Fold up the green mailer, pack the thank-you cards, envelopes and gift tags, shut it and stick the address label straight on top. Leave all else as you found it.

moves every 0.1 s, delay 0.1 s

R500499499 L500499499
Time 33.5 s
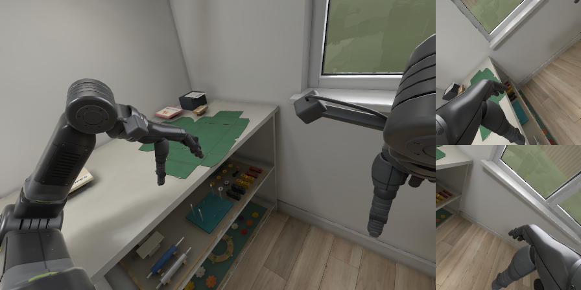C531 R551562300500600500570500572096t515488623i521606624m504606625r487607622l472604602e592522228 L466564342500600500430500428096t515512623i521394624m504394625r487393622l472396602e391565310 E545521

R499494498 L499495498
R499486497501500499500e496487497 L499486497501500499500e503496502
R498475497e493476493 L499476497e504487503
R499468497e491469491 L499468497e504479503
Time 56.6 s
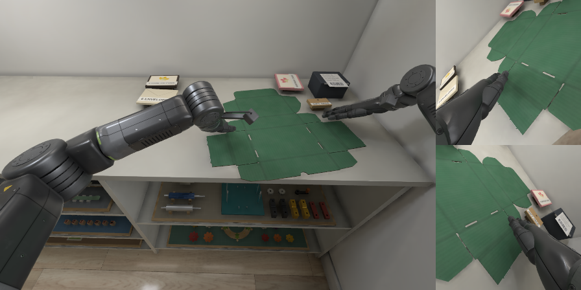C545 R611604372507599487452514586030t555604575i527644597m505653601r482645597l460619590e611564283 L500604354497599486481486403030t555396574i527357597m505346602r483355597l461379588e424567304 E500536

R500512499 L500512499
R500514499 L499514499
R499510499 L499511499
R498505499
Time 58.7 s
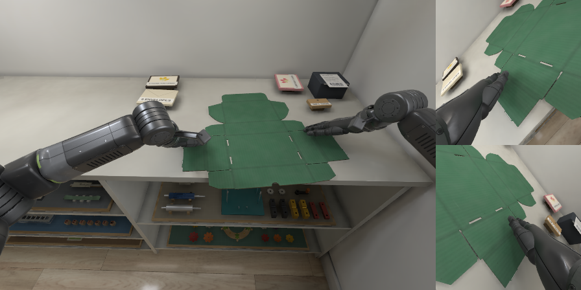C545 R589610357506599488458513590030t555604575i527644597m504654601r482645597l460622587e620572270 L474610347496599488473487405031t555396574i527357597m505345600r483355597l461379587e401571293 E500536

R469501479m503497503l499502497 L466501488498502500500
R470500479499502500500m502496504 L466502488498502501500m499504505
R469500479499502500500m502496504 L465502489498503501500
R470500479499503499500m502496504 L465502489499503501500
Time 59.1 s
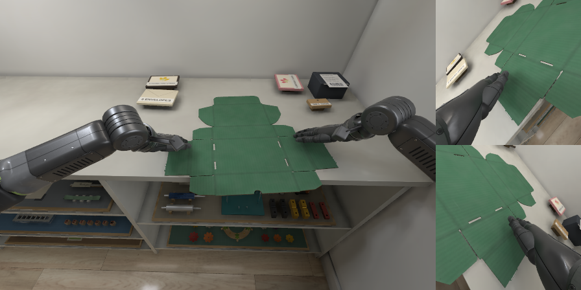C545 R578610350505599488461513591030t555604575i527644597m505654601r482645597l460622587e622573267 L462611343496599488470487406030t555396574i527357597m505345600r483355597l461378587e390571286 E500536

R469500479m502496504 L465501489498503500500m498506506
R468500479499502500500m502496505 L464501488498502500500m498506507
R468501479498502500500m502496505 L464501489498502500500
R469501479498502500500 L467502489498502501500
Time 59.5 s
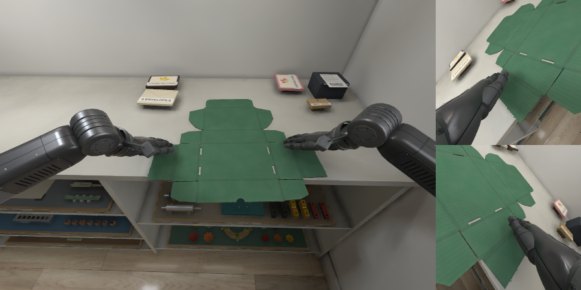C545 R566610342505599488465513593030t555604575i527644597m505653602r482645597l460622587e622574266 L449610339496599488466488407030t555396574i527357597m505346601r483355597l461378587e381569276 E500536

R470501479498502500500l500501498 L471502490498502501500
R472501480498502500500m502496504l500502497 L479502493m498506506
R475501483 L489501496498500500500
R482501488499501499500 Lm498506507
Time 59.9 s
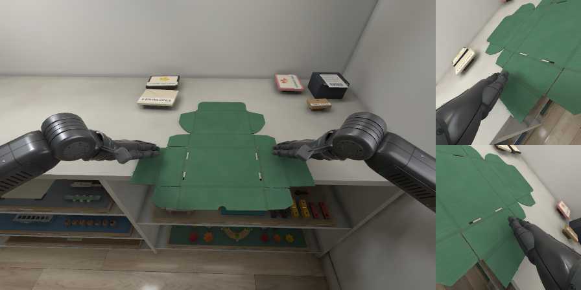C545 R555610335504599488468513594030t555604575i527644597m504654601r482645597l460621587e620576268 L439610337495599489463488408030t555396574i527357597m505346601r483355597l461378587e374567268 E500536

R491501493m502496505 L499502499
hold
R499501499498499500500 Lm498504505
L500502499
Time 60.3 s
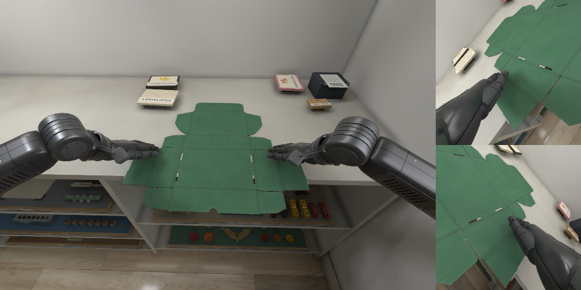C545 R552610333504599488470512595030t555604575i527644597m504654602r482645597l460622587e619578269 L439610336495599489463488408030t555396574i527357597m504346602r483355597l461378587e374567267 E500536

R500501500 Lm498505506l499498497
R501501501 L501502500m498506506l499498498 B499501499
R502501503 L502502501l500499498 B497504498
R504501505498498499500 L504502503m499505505l500499498 B495507497
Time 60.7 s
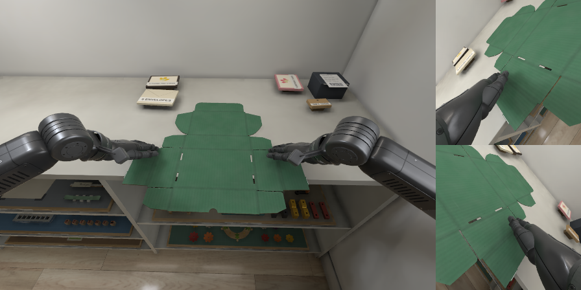C545 R552610333504599488469512594030t555604575i527644597m505654602r482645597l460622587e619578269 L439610337495599489463488408030t555396574i527357597m504347603r483355597l460377585e374567267 E500536

R505500507 L505502503m499505504l500501500 B494509496
R506500509498498499500 L505502504498498500500l500500501 B493511495
R507501511498498500500 L506502505m500506505 B492512494
R507501511 L507502506498498501500m500507506 B491512494
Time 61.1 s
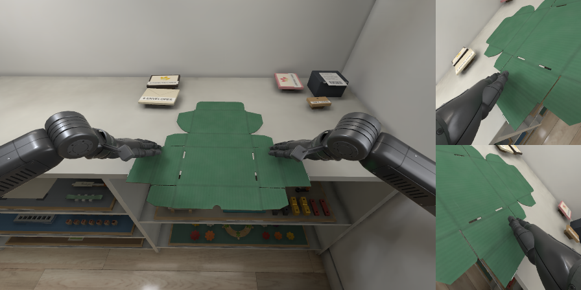C545 R554610336504599488468513594030t555604575i527644597m504654602r482645597l460622587e619577270 L441610338496599489464488408030t555396574i527357597m504347602r483355597l460377585e376567269 E500536

R507501511 L507502505 B492511494
R507501510498498499500 L507502505498498501500m500506506 B492511495
R506501509 L506502504l500500499 B494509496
R504501506m502495505 L504502503 B495507497
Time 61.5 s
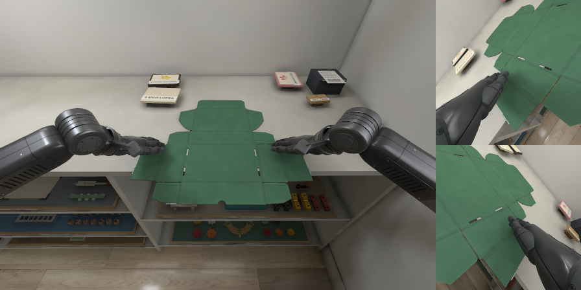C545 R557610340504599488467513593030t555604575i527644597m504654601r482645597l460622587e619577271 L444610341495599489466488407029t555396574i527357597m504348602r483355597l460377586e378568272 E500536

R503501504499499500500 L503502501m500506507l500501500 B497504498
Ll500501501
Lm500505506l499498497
Lm500506507l499497496
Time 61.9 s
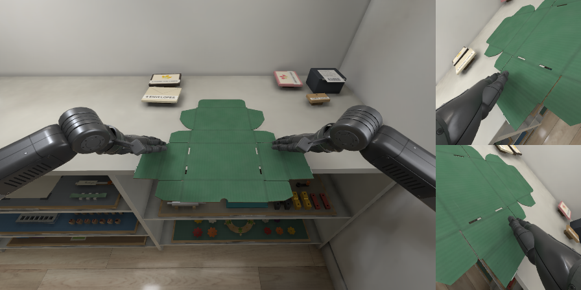C545 R558610342504599488466512593030t555604575i527644597m505653602r482645597l460622587e618577270 L445610342496599489466488407029t555396574i527357597m504347602r483355597l461381590e379569274 E500536

R501501499498499499500
R500501499 Lm500505506
Lm500504505
hold
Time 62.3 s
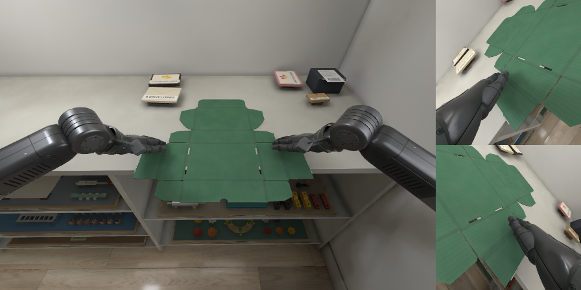C545 R558610342505599488466513593030t555604575i527644597m505653602r482645597l460622587e618577271 L445610341496599489466488407029t555396574i527357597m504348603r483355597l460380589e379569273 E500536

Lm501504504
Rm501496505 Lm501503504
hold
Lm501503503
R499496499500500500500 L500497501500500500500m501508507
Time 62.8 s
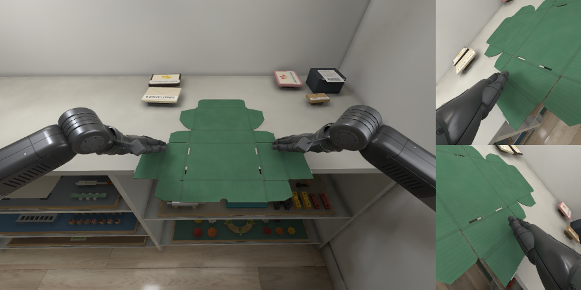C545 R558610342505599488466513593030t555604575i527644597m504653602r482645597l460622587e618577271 L445610341496599489466488407030t555396574i527357597m504347603r483355597l460380588e379569273 E500536

R497487495m502496504 L499489503501501499500m501504503
R492479488499499499500 L498485509502503498500m501502501
R483479475497498499500m500499500 L496491522505508496500m500498496
R474485463496498499500m499503497 L495502534508511494500m500494493
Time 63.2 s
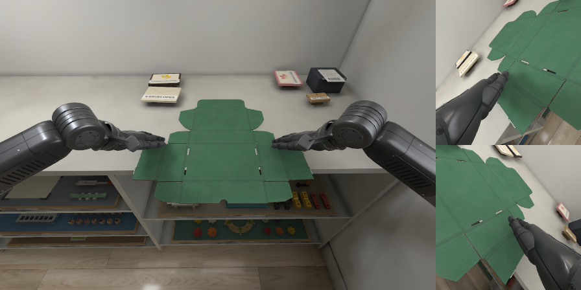C545 R556605338505599488466513593028t555604575i527644597m506649606r482645597l460622587e618576270 L444607343497600492464491407026t555396574i527357597m505354610r483355597l460380588e378568273 E500536

R470491457496497498500m499504496 L494510540510513493500
R469491456496497498500m499503497 L493511542511514492500m499494493
R469491457495497498500 L493511542512514492500
R469491456495498499500 L493511542512514492500
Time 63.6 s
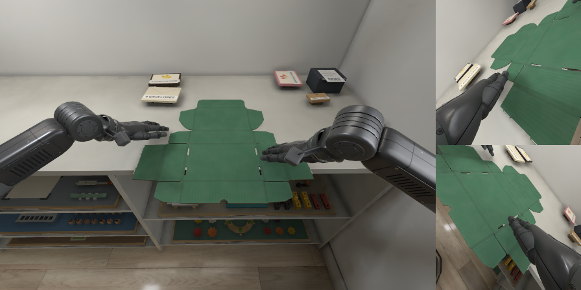C545 R543601320508598482463519591030t555604575i527644597m505653602r482645597l460622587e615575275 L442611362508599506446509417028t555396574i527357597m504350606r483355597l460379588e381572275 E500536

R470492457495498499500 L493511541512513493500m500497496
R470493457496498499500e482497520 L493511541511513493500
R468498457497497499500e482491522 L492511542511514492500
R468504460498498499500e481486523 L493511542511513493500
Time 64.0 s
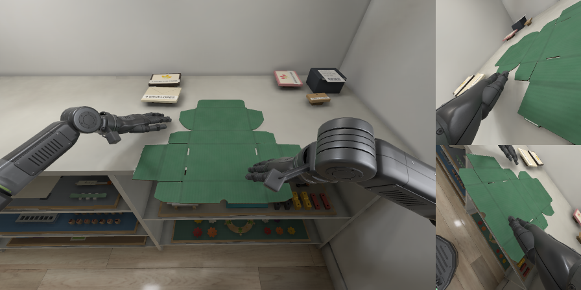C545 R533599306510597478461524589030t555604575i527644597m504653602r482645597l460622587e611576280 L440615376519597516435524428028t555396574i527357597m504350606r483355597l460379588e386576279 E500536

R468512465e478493522 L497514540510510495500
R470515469e475497520 L501515536508508496500
R480516480e484499512 L502510523l500498497
R492513491e496498503 L501504509
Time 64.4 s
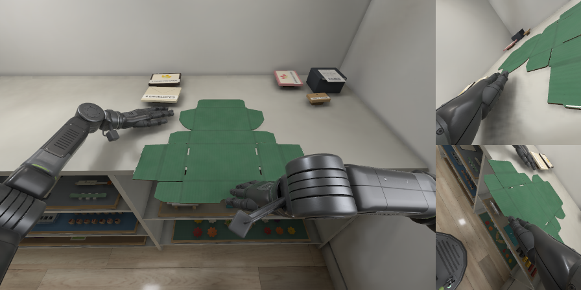C545 R521603293511597477460525588030t555604575i527644597m504653602r482645597l460622587e602573288 L440620391530593523429538441028t555396574i527357597m504350606r483355597l460379588e402581290 E500536

R500512498e503501497
R501511499
R501512500
R501511501499500500500 L502499499
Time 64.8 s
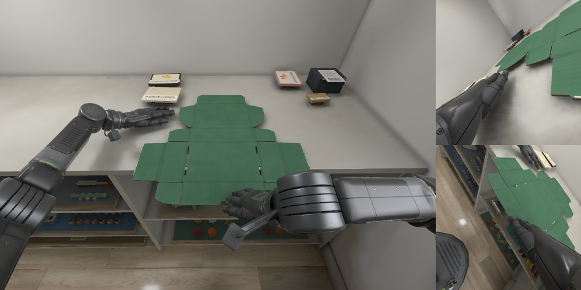C545 R520608292511597477460525588030t555604575i527644597m504654601r482645597l460622587e602573289 L440620392529593524429538441028t555396574i527357597m504350606r483355597l461379588e406580292 E500536

R501507500m500499501 L515499498
L529498496
R500500499 L540498495
L541498496
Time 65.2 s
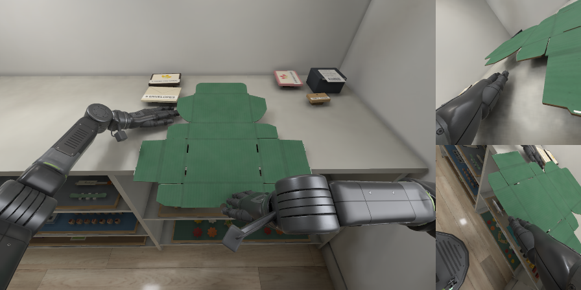C545 R520610293511597477460526588030t555604575i527644597m505654601r482645597l460622587e602574288 L449620392529593524429537441028t555396574i527357597m504350606r483355597l461379588e406582292 E500536

Rm500498502 L540499496e507502503
L539499496e508500504
L540498495e509500505
L538499495
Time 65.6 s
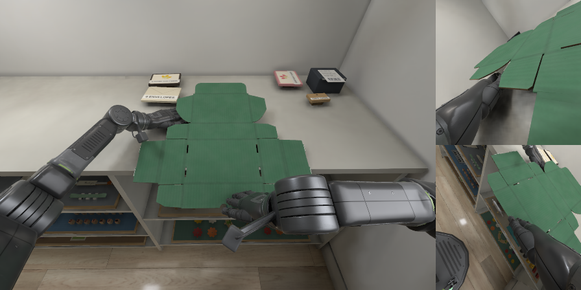C545 R520611293511597477460526588030t555604575i527644597m504653602r482645597l460622587e602575288 L462621391529593524429537441028t555396574i527357597m504350606r483355597l461379588e408583292 E500536

Rm499499502 L526499497
Rm500500501 Lt501500500
hold
Rm500501499 Lt500499500
